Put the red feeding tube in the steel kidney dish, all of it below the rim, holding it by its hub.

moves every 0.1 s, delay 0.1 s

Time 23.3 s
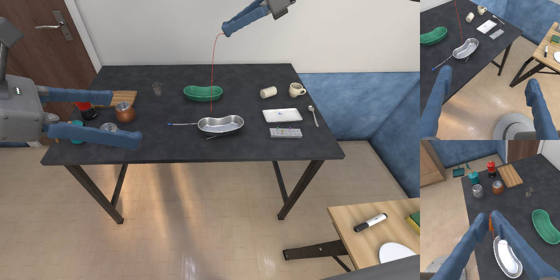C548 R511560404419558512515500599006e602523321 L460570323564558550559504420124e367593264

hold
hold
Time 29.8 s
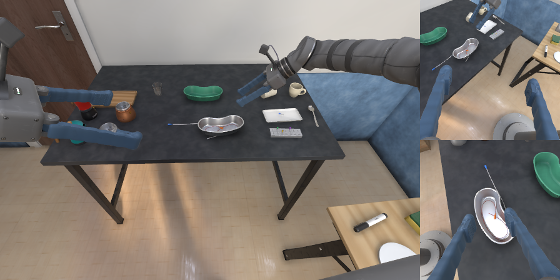C548 R529621408430570510515500599050e603548327 L460570323564558550559504420124e367593264

hold
hold
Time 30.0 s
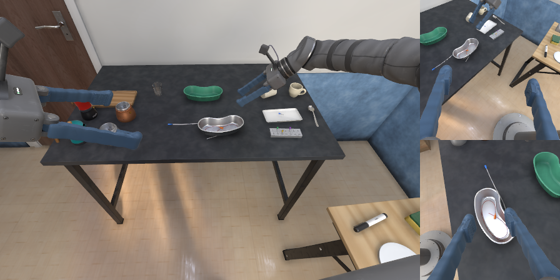C548 R529621408430570510515500599050e603548327 L460570323564558550559504420124e367593264

hold
hold
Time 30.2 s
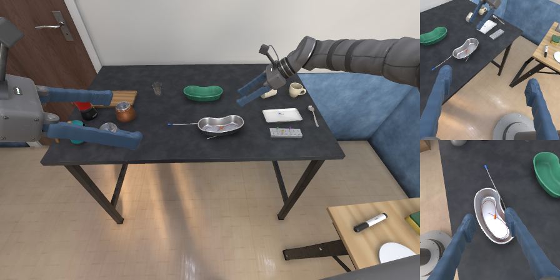C548 R529621408430570510515500599050e603548327 L460570323564558550559504420124e367593264

hold
hold
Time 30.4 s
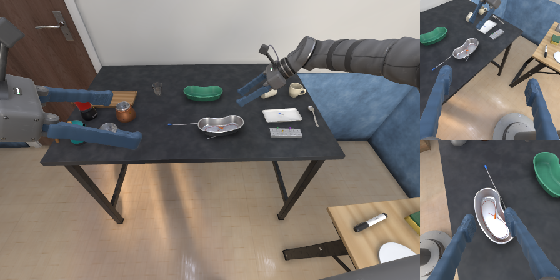C548 R529621408430570510515500599050e603548327 L460570323564558550559504420124e367593264

hold
hold
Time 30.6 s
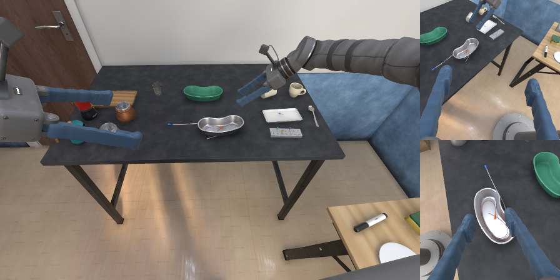C548 R529621408430570510515500599050e603548327 L460570323564558550559504420124e367593264

done
